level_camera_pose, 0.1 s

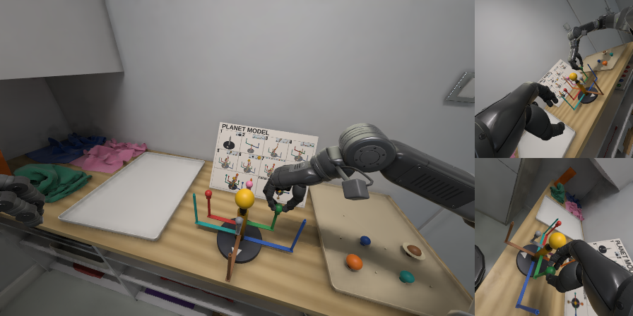R 131 313 277, 0 100 1, -92 -1 39, 12, tips 15 33 124, 24 60 125, 5 61 125, -10 43 56, -22 42 51. L -267 195 111, 30 91 29, -65 42 -63, 42, tips 15 -18 124, 24 -75 125, 6 -75 125, -10 -40 66, -22 -39 59. Base. Head -23 23. Camera 1273, 4 53 84, 100 -7 0
R533578319500600501408499539012t500500500i500500500m500500500r500500500l500500500 L433549278530591529435542437042t500500500i500500500m500500500r500500500l500500500 B500500500 E500500

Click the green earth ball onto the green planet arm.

R533579319500600500408499539000t501515495i498491497m500492497 L433549278530591530435542437042i500499501m500499500l500500499
